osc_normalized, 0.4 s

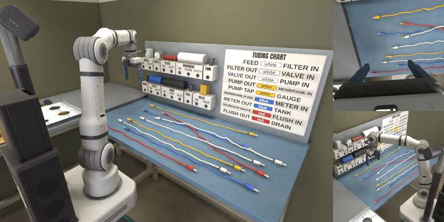R 458 220 245, 0 0 -100, 0 -100 0, 110. Camera -255 -664 531, 68 61 -40, 66 -75 -2

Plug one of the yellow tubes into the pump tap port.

[0.116, 0.005, -0.104, 0.005, -0.100, 0.202, -0.27]
